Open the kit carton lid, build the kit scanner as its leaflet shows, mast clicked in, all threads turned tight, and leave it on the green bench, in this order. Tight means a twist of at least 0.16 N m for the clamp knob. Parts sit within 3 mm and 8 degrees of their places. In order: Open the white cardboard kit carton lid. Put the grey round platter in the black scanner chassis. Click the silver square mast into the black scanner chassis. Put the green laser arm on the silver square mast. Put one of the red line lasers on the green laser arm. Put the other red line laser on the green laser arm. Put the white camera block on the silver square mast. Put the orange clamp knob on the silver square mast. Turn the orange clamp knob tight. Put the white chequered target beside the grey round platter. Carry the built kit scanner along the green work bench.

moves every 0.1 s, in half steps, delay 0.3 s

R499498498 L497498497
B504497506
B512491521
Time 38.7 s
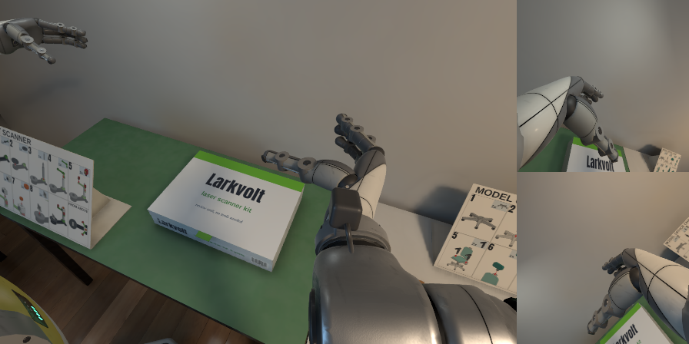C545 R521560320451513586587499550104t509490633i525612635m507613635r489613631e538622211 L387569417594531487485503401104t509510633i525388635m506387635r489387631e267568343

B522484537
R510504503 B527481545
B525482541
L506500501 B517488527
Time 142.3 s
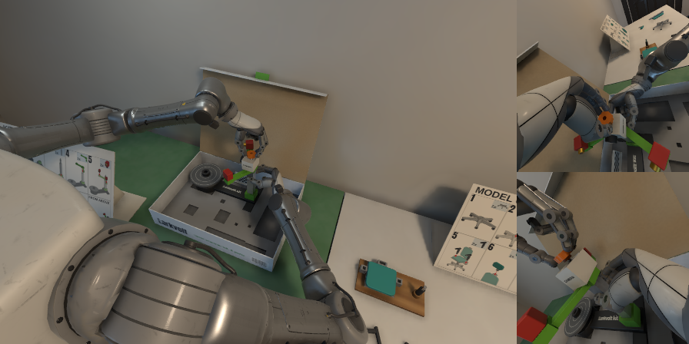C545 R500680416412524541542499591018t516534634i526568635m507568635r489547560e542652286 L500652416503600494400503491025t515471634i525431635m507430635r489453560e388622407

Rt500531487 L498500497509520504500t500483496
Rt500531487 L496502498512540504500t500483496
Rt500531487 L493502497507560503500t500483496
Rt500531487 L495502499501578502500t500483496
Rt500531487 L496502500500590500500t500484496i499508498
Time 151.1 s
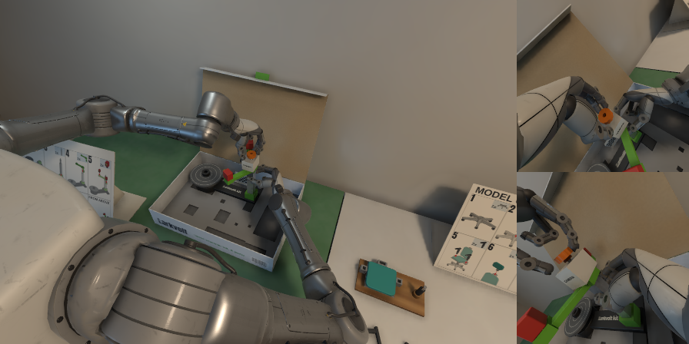C545 R500680416412524541542499591018t516534634i526568635m508568635r489547560e543652286 L499653416500600499437499422033t515474634i526425635m506425635r489457571e395617408

Rt501531487 L499498498503458501500t500496499i499503500m500501499r500500499e541490487
Rt501531487 L498498497502492499500t501490497i499507499m500504498r500500497
Rt501531487 L498496497502524499500t501483496i499509498m500507498
Rt501531487 L496496498502554499500t501484496m500507498r500500497
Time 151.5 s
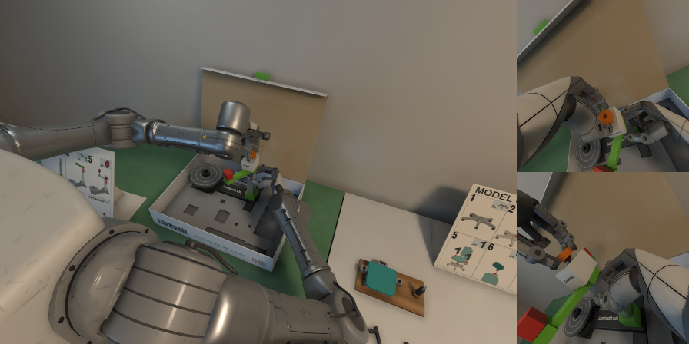C545 R500680416412524541542499591018t516534634i526568635m508568635r489547560e543652286 L500653416500600499482499402028t515471634i526426635m507427635r489457571e407619402

Rt501531487 L495496496500576500500t501485496i499509498m500507498r500500497e434478534
Rt501531487 L495496496500594500500t501485496i499509498r500500497
Rt501531487 L495496496499604498500t501486496i499510497m500508497r500500497
Rt501531487 L495498496499608498500t501486496r500499497
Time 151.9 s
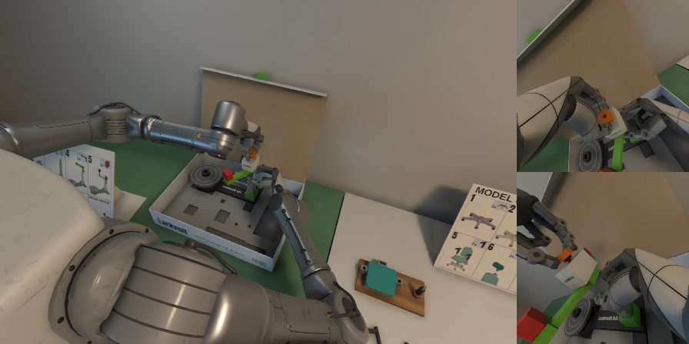C545 R500680416412524541542499591018t516534634i526568635m508568635r489547560e543652286 L499653416499600501450500414024t516468634i526427636m507428635r489457567e399616407

Rt501531487 L495498496497606499500t500486496r500499497
Rt501531487 L496496498496604498500t500486496r500499497
Rt501532487 L495498499496600498500t500486496r500499498
Rt502532487 L496498500497596499500t500486496
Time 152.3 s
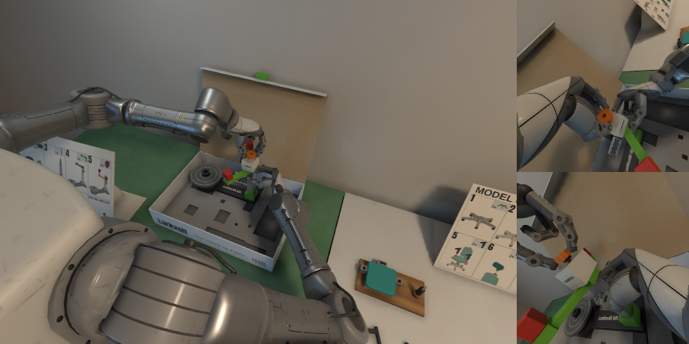C545 R500680416412524541542499591018t516534634i526568635m508568635r489547560e543652286 L499653416499600502403499475024t516468634i526427635m507428635r489456563e387607414

Rt502532487 L496498500498596501500t500486496r500498499
Rt502531487 L496496498498600501500t500486496
Rt502531487 L495496496498604501500t500486496
Rt502532487 L495496496498602501500t500486496
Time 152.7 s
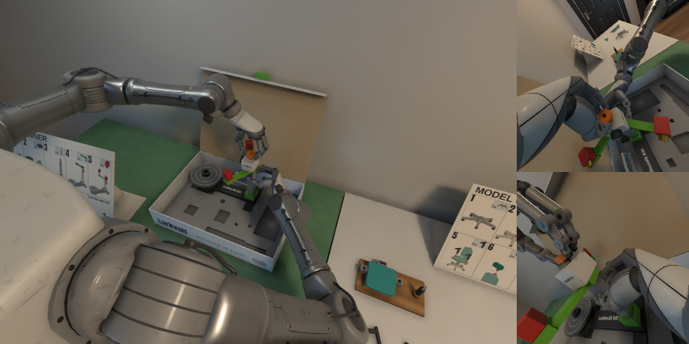C545 R500680416412524541542499591018t516534634i526568635m508568635r489547560e543652286 L499653417500600502411499546024t516468633i526427635m507428635r489455561e392597415

Rt502532487 L497496495498594501500t500487497
Rt502532487 L496496493499574503500t500494498i499504499m500504499
Rt502531487 L494496494499552503500t500499500i500499500m500499500
Rt502531487i497487495 L492496495501530502500t500499499i500498500
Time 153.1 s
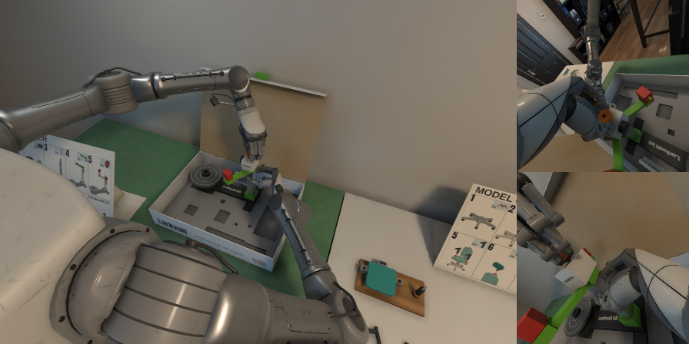C545 R500680416412524541542499591018t516534634i526568635m508568635r489547560e543652286 L500653417502600500466500594024t515469634i526428635m507428635r489453561e414595408

Rt502531487 Li500497500m500498500
Rt502531487 Lt500498499m500498500
Rt502531487 L496498498501500502500t500499499i500497500m500498500
Rt502531487 Lt499503500i500495500m500495500r500501501
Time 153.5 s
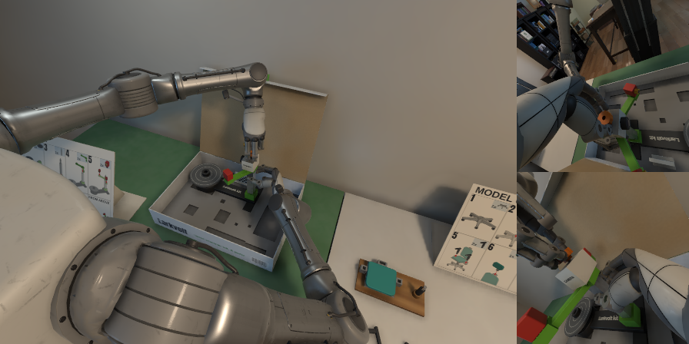C545 R500680417412524541542499591018t516534634i525568635m508568635r489547560e543652286 L499653416501600500491501600029t515472634i526427635m507427635r489453561e424593402

Rt502531487 L497498495t499506500m500495500r500502505
Rt502531487 Lt499507500r500503507
Rt501531487 Lt499504500r500502507
Rt501531487 L495498499502490499500t500501500r500501505
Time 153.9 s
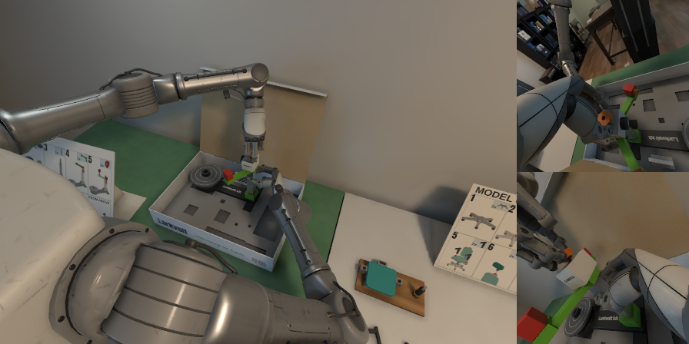C545 R500680417412524541542499591018t516534634i525568635m508568635r489547560e543652286 L499653416500600500491500600037t514475634i526422635m507422635r489455562e425593402

Rt501531487 L495498499500476500500r500500504
Rt501531487 L494498501500454500500e448508531
Rt501531487 L496498500500432500500
Rt501531487 L493496500501414497500
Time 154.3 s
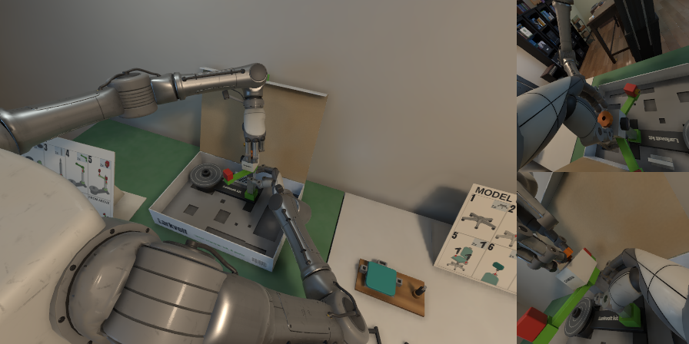C545 R500680417412524541542499591018t516534634i525568635m508568635r489547560e543652286 L499653416500600500483500599041t514478634i526421635m507420635r489457570e421594404

Rt501531487 L493498497501400497500e386512543
Rt501531487 L493498497500398496500
Rt501531487 L495498496500402496500
Rt501531487 L499498494498406497500e440522508
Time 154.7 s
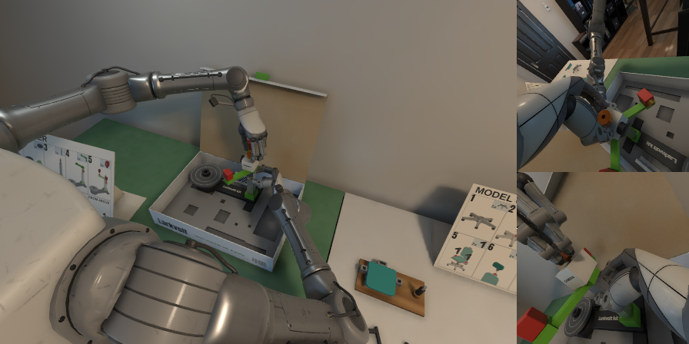C545 R500680417412524541542499591018t516534634i525568635m508568635r489547560e543652286 L499653417498600501429498571041t514478634i526421635m507420635r489457571e400596413

Rt501531487 L500498493500404496500e460552496
Rt501531487 L500498493501398497500
Rt501531487 L499498494501396497500
Rt501531487 L501498495502394496500t500499500i500501500m500502500
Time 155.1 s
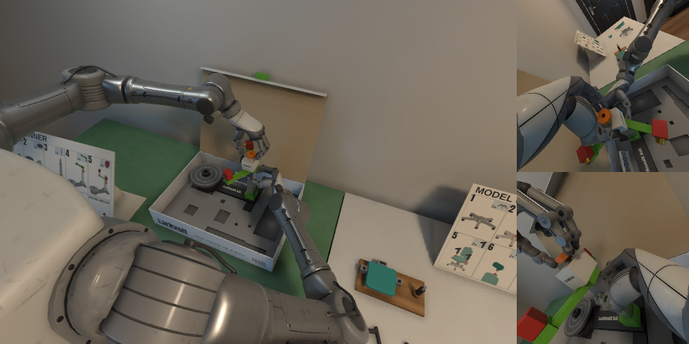C545 R500680417412524541542499591018t516534634i525568635m507568635r489547560e543652286 L499653416499600500400499506041t514478634i526421635m507420635r489457571e386600416

Rt501531487 L503498498503392498500t501495501i500505501m500505501
Rt501531487 L503498498503394501500t501492501i500508501m500508501
Rt501531487 L502498499503402501500t501495500i500504500m500505500
Rt501531487 L500498500503416501500t501496500i500505500
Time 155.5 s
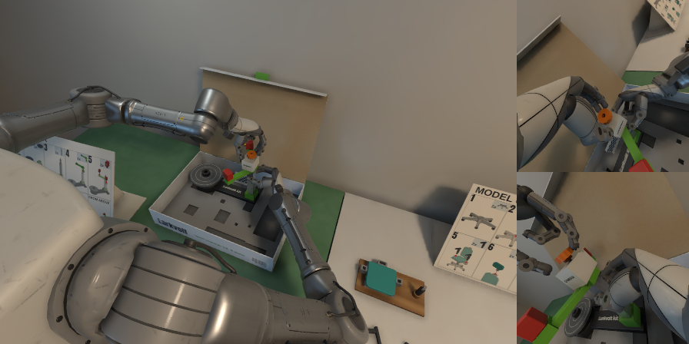C545 R500680416412524541542499591018t516534634i525568635m507568635r489547560e543652286 L499653416500600499426500433038t514477634i526422635m507422635r489457571e392612411

Rt501531487 L497498499504438502500i499503499m500503499
Rt501531487 L497498499504464502500t500493499i499505499m500505499r500500499
Rt501531487 L496498498501500502500t501487497i499508498m500508498r500500497e505492501
Rt501531487 L496498498501530502500t501484495i499509498m500508497e476484519
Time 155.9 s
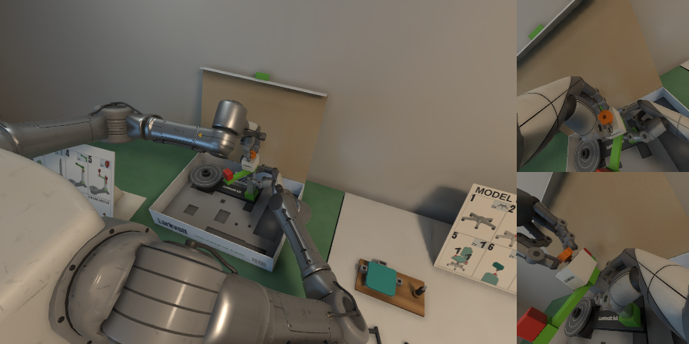C545 R500680416412524541542499591018t516534634i525568635m507568635r489547560e543652286 L500653416501600500481500402027t515471634i526428636m507427636r489457571e406618404

Rt501531487 L493498497501558502500t500490497i499506498m500505498r500500497
Rt501531487 L495498496500580500500t500491497r500500497
Rt501531487 L493498497500596500500t500491498m500506498r500500497
Rt501531487 L493498497499606498500t500487496i499508498m500508497r500500497e427462534
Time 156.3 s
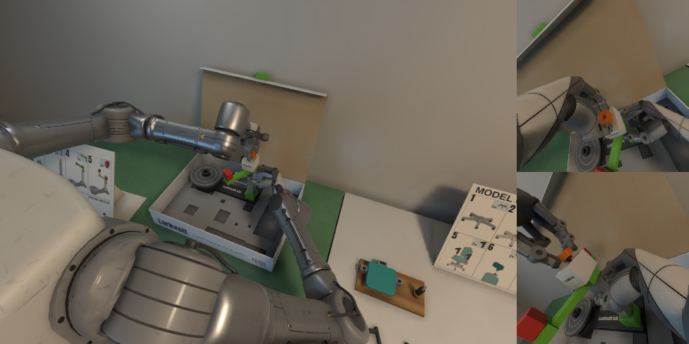C545 R500680416412524541542499591018t516534634i525568635m508568635r489547560e543652286 L500653416500600500461500408024t515469634i526429635m507428635r489457568e402616406

Rt501531487 L493498497499608498500t501486496i499509498r500499497
Rt501531487 L493498497499608498500t500486496r500499497
Rt501531487 L495498499497604499500t500487497m499509497r500499497
Rt501531487 L494498501497598499500t500487497
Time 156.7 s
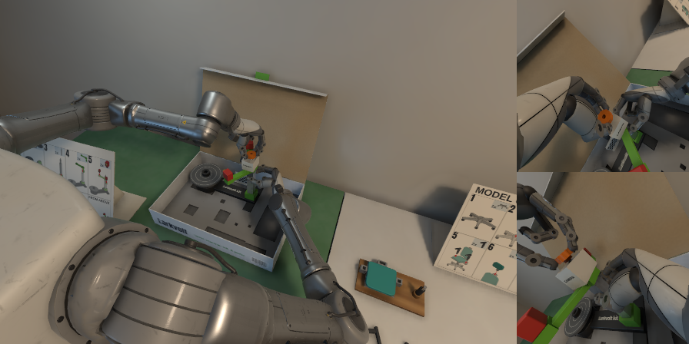C545 R500680416412524541542499591018t516534634i525568635m507568635r489547560e543652286 L499653416499600501409500459024t515469633i526428635m507428635r489456564e388608413

Rt501531487 L494498501497596499500t500487497m500509497r500499498
Rt500531487 L496498500498596501500t500487496
Rt500531487 L496498500498600501500t500488497r499498499
Rt500531487 L496498498498606501500t500489497
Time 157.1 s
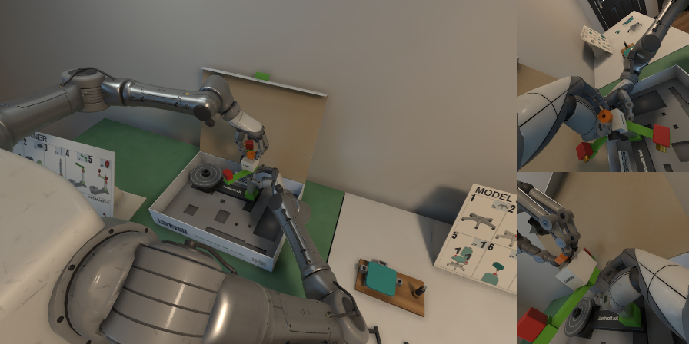C545 R500680416412524541542499591018t516534634i525568635m507568635r489547560e543652286 L499653417500600501409499541024t516468634i526428635m506427635r489455561e389596416

Rt500531487 L496498498498602501500t500489497m500508497
Rt500531487i499487496 L495498496498592501500t500491497i499507498m500507497
Rt500531487 L497498495501570502500t500496499i500503499m500503499
Rt500531487 L495496496501546502500t500499500i500499500m500499500
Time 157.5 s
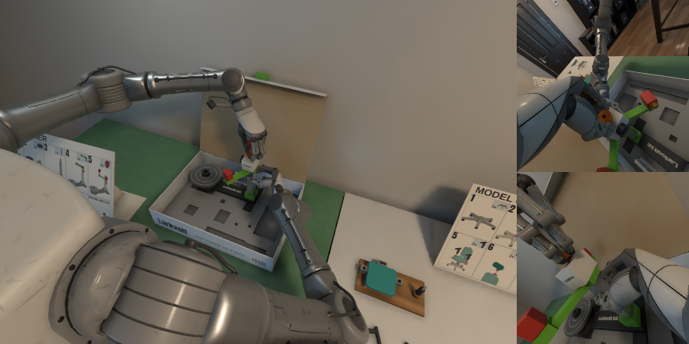C545 R500680417412524541542499591018t516534634i525568635m507568635r489547560e543652286 L499653417501600500454500589024t515469634i526429635m507428635r489453560e409595410

Rt500531487 L493496497501514502500t500499500i500498501
Rt500531487 L493498497501482502500i500498500m500498500
Rt500531487 L495498499501450502500t500499499i500498500m500498500e444510531
Rt500531487 L495498499503426501500t500500499i500497500m500497501
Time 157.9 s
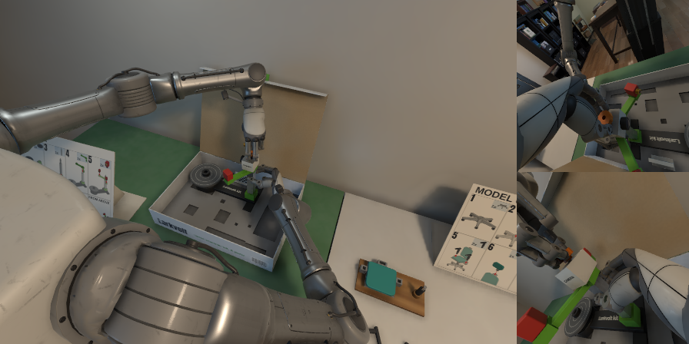C545 R500680416412524541542499591018t516534634i526568635m508568635r489547560e543652286 L499653417501600500485501599028t515472634i526428636m507427635r488453560e423593403

Rt500531487 L495498499502410499500t499505499i500494500m500494500r500501502
Rt500531487 L495498499501398497500t499507500i500494500r500501505e389508541
Rt500531487 L496498498500396496500r500501506
Rt500531487 L497498495500402496500r501501506
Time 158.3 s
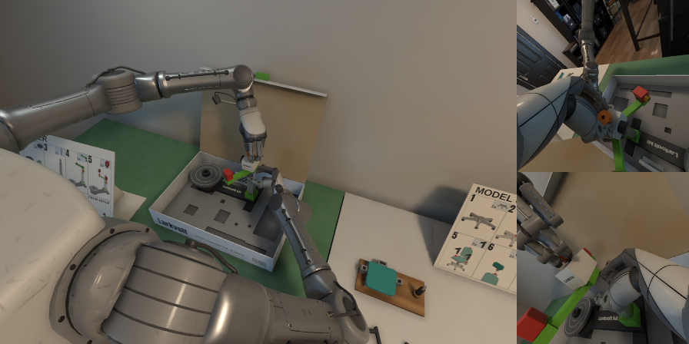C545 R500680416412524541542499591018t516534634i526568635m508568635r489547560e543652286 L499654417499600501442498581032t515472633i526425635m507423636r488453560e405596412

Rt500531487 L498498492498406497500t500501501r501501505e441526507
Rt500531487 L500496488499406494500r500502504e461580489
Rt500531487 L502496492501402495500r500501503e484596477
Rt500531487 L501498495501396495500r500501502
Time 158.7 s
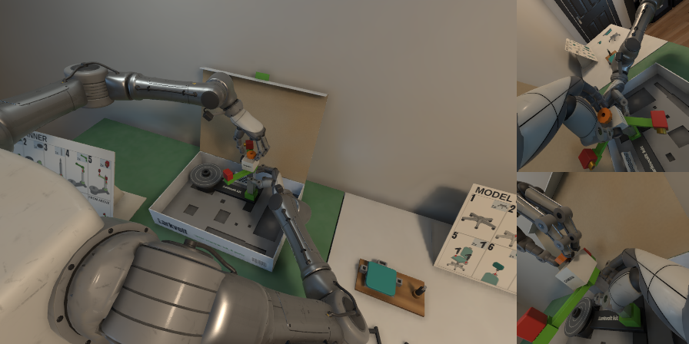C545 R500680416412524541542499591018t516534634i526568635m508568635r489547560e543652286 L499654417498600501402497521042t514478634i526421635m507420635r489455568e388596416

Rt501531487 L501498495502394496500t501497500i500503500m500502500
Rt501531487 L502498496502392499500t501494500i500505500m500506500
Rt501531487 L504496495502396499500i500505500m500509500
Rt501531487 L502496496503404498500t501495500i500505500m500505500e581524463
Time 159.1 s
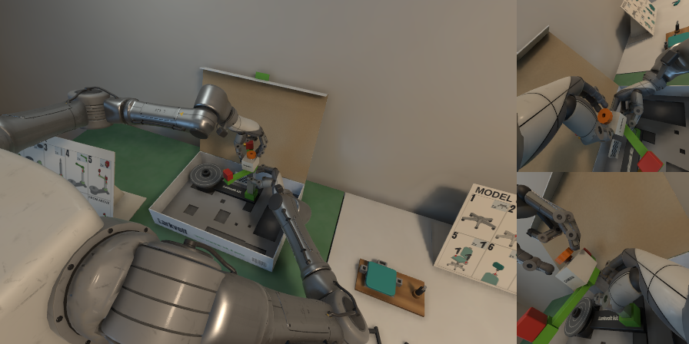C545 R500680416412524541542499591018t516534634i526568635m508568635r489547560e543652286 L499654416500600499415499448041t514478634i526421635m507420635r489457571e389613411

Rt501531487 L502496499503418501500t501496500i500505500m500501500
Rt501531487 L499496498503440501500t500499500i499501500m500501500e559502474
Rt501531487 L499496498503468501500t500495498i499502499m500503499r500500499e532490490
Rt501531487 L496498498503502501500t501489497i499505498m500506498r500500497
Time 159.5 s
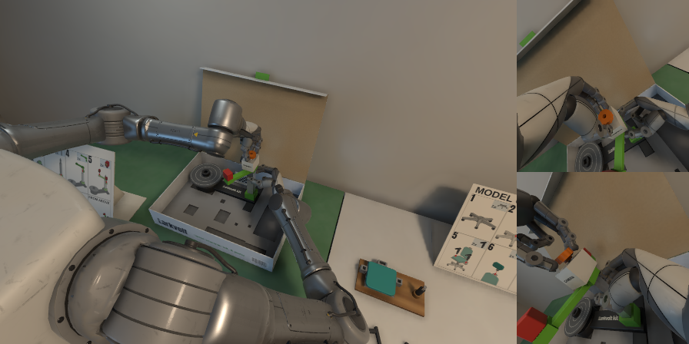C545 R500680416412524541542499591018t516534634i526568635m508568635r489547560e543652286 L500654416500600499469499405028t515471634i526427636m507427635r489457571e404620403

Rt501531487 L496498498502532499500t501489497
Rt501531487 L496496498500560500500t500490498i499506499m500506499r500500497e448480531
Rt501531487 L495496496500582500500t500489498r500500497
Rt501531487 L495496496499598498500t500488497i499507499m500507498r500500497
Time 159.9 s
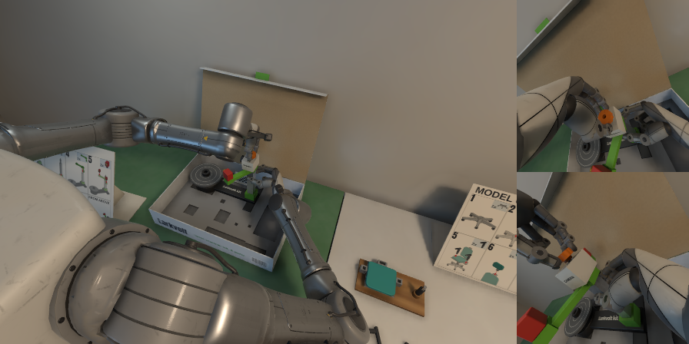C545 R500680416412524541542499591018t516534634i526568635m508568635r489547560e543652286 L500654416500600501472501404025t515469634i526428635m507428635r489457569e405618404

Rt501531487 L495498496497606499500t500486496i499508498m500508497r500500497
Rt501531487 L495498496497608499500t500487496i499509498r500499497e442446532
Rt501531487 L493498497498608497500t500488497r500499497
Rt501531487 L495498499498602497500t500487496r500499497
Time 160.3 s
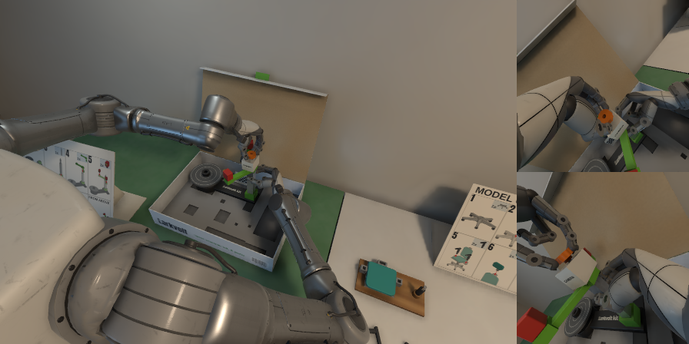C545 R500680416412524541542499591018t516534634i526568635m508568635r489547560e543652286 L499654416498600501412499452024t515468634i526427635m507428635r489456565e391612411

Rt501531487 L496498500497598499500t500487496
Rt501531487 L496498500498596501500t500487496r500499498e539466500
Rt501531487 L496498500497598499500t500487497m500509497
Rt501531487 L496496498497602499500t500487497r500498499
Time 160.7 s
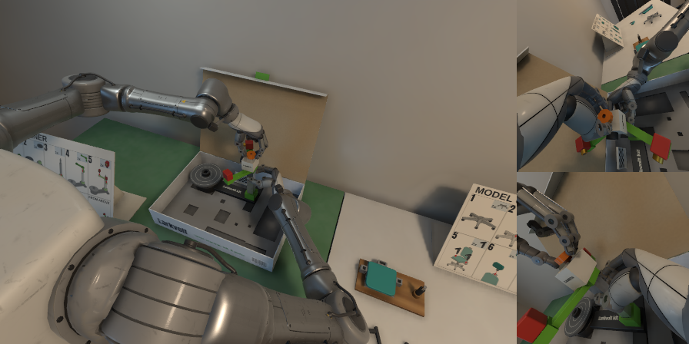C545 R500680416412524541542499591018t516534634i526568635m508568635r489547560e543652286 L499654416499600502401499517024t516468634i526427635m507428635r489455562e387598416

Rt501531487 L496496498498604501500t500487497
Rt501531487 L497496495499600503500t499488497
Rt501531487 L497498495499588503500t499491497i499506498m500506497
Rt501531487 L494498494499568503500t500496499i500502499m500502499
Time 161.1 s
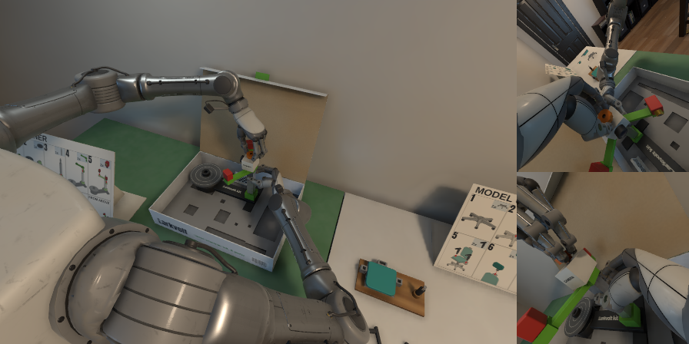C545 R500680416412524541542499591018t516534634i526568635m508568635r489547560e543652286 L499654417501600501440500580024t515468634i526427636m507428635r489453560e404597412

Rt501531487 L494496494501546502500t500499499i500499500m500499500
Rt501531487 L495496496501524502500t500499500i500498501m500498501
Rt501531487 Li500497501
Rt501531487 Lt500499500i500497500m500498500
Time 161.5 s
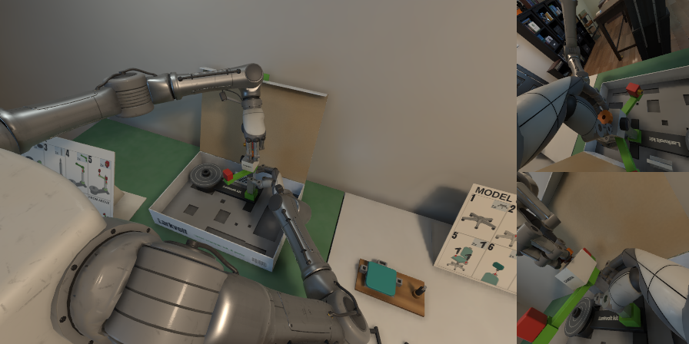C545 R500680416412524541542499591018t516534634i526568635m508568635r489547560e543652286 L500654417501600500488501599026t515471634i526429635m507428635r489453560e423593403

Rt501531487 Lt500500499i500496500m500497500
Rt501531487 Lt499505500i500494500m500494500r500502503
Rt501531487 L495498496t499507500r500501505
Rt501531487 Lr500501506
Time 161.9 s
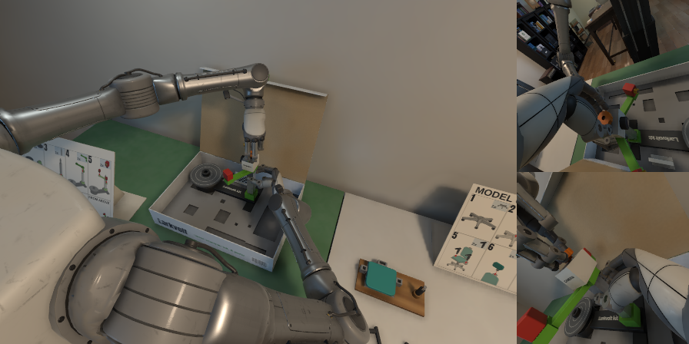C545 R500680416412524541542499591018t516534634i526568635m508568635r489547560e543652286 L499654417500600500491500600031t515472634i526425636m507425635r489453560e425593401

Rt501531487 Lt500503500r500501506
Rt501531487 L496498498502494499500r500501505
Rt501531487 L495498499502482499500r500502504
Rt501531487 L493498500500462500500e455506527
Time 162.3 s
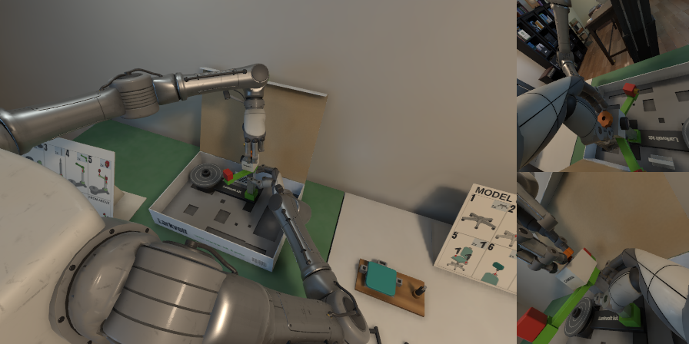C545 R500680416412524541542499591018t516534634i526568635m508568635r489547560e543652286 L499654416500600500491500600042t514479634i526420636m507421636r489455567e425593402

Rt501531487 L493498500499438498500
Rt501531487 L495496499499418498500r500500501
Rt501531487 L495498499499402498500e390518542
Rt501531487 L495498499501398497500
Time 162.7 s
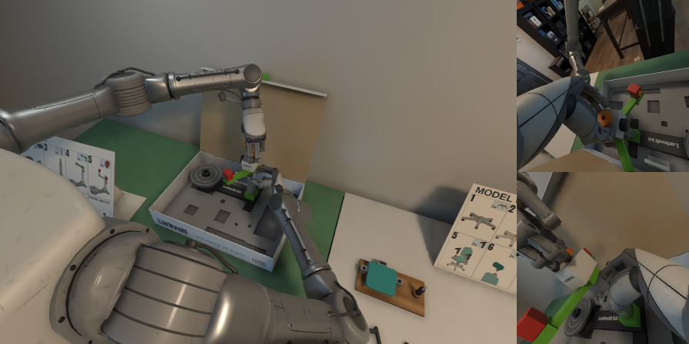C545 R501680416412524541542499591018t516534634i526568635m508568635r489547560e543652286 L499654417500600501464499593042t514479634i526420636m507421636r489457571e414595408

Rt501531487 L495498496500400496500
Rt501531487 L497498495500404496500
Rt502531487 L498498492500404496500e452540501
Rt502531487 L499498491500400496500e475566489
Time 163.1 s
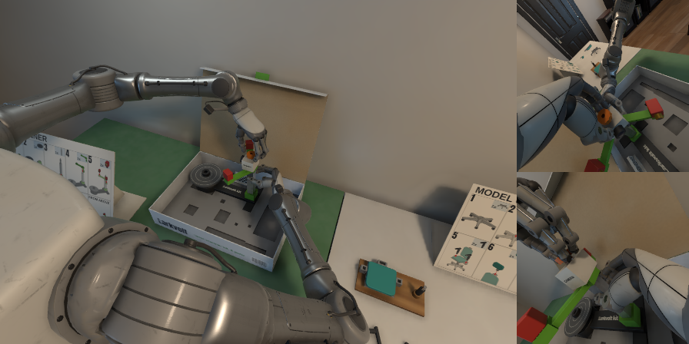C545 R500680416412524541542499591018t516534634i526568635m508568635r489547560e543652286 L499654417498600501411498545042t514479634i526420636m507421636r489457571e392596415

Rt502531487 L501498495500396496500e500572481
Rt502531487 L502498496501394497500t500498500i500502500m500502500
Rt502531487 L502498496502392499500t501495500i500506500m500505500
Rt502531487 L502498496503394501500i500506500m500505500
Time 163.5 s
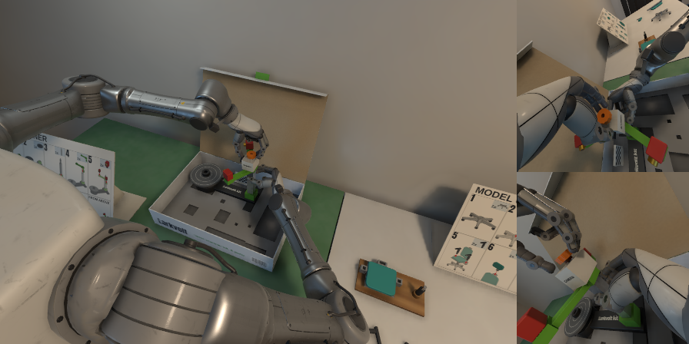C545 R500680416412524541542499591018t516534634i526568635m508568635r489547560e543652286 L499654416499600499404499473042t514479634i526420636m507421636r489457571e386606414

Rt502531487i497486495 L502498499503400501500t501495500i500506500m500505500
Rt502531487 L500498500503410501500t501496500i500506500m500502500e581520463
Rt502531487 L498498501504430502500t501496500i500501499m500500499
Rt502531487 L497498499504454502500t500500499i500502499m500502499
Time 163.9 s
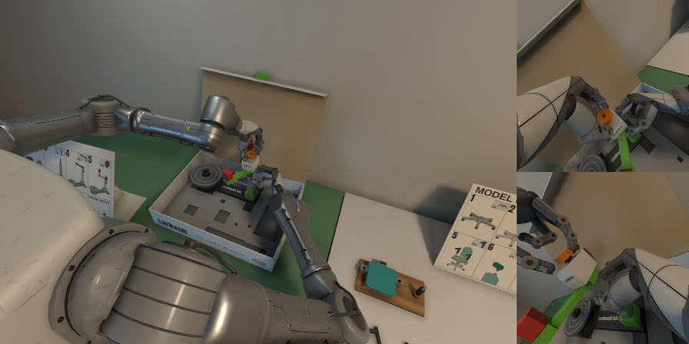C545 R500680416412524541542499591018t516534634i526568635m508568635r489547560e543652286 L500654416501600498450499413032t515474634i526426636m507425636r489457571e398616407

Rt502531487 L496498498503488501500t500495499i499504499m500504499r500500499
Rt502531487 L496498498503522501500t501489497i499508498m500507498r500500497
Rt502531487 L495498499501552502500t500492499i499506499m500505499
Rt502531487 L493498497500574500500t500492498i499507498m500505498r500500497e437476535
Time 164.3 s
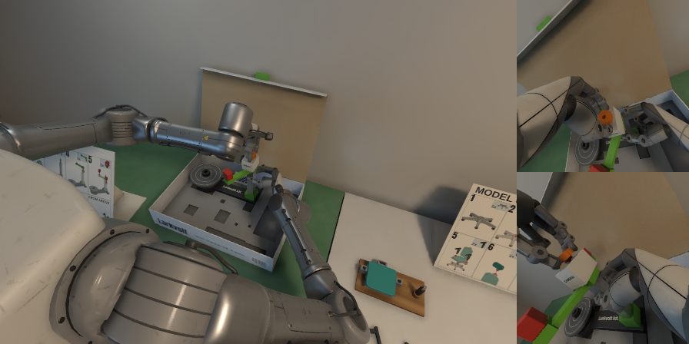C545 R501680416412524541542499591018t516534634i526568635m508568635r489547560e543652286 L500654416501600500482500402027t515471634i526428635m507427635r489457571e407618403

Rt502531487 L493498497500592500500t500490497m500505498r500500497
Rt502531487 L493498497500604500500t500489497i499508498m500506498r500500497
Rt502531487 L493498497497608499500t500488497i499509498m500508498r500500497
Rt502531487 L493498497497608499500t500487497i498510498r500499497
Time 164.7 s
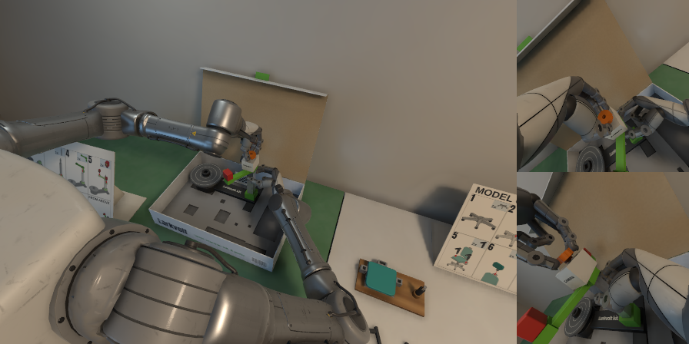C545 R500680416412524541542499591018t516534634i526568635m508568635r489547560e543652286 L500654416500600501436500423025t515469633i526428635m507428635r489457567e395614409

Rt502531487 L495498499499604498500t500487497r500499497
Rt502531487 L494498501497600499500t500488497m500509497r500499497
Rt502531487 L494498501497598499500t500488496
Rt502531487 L496498500497596499500t500488496i499510497r500499498
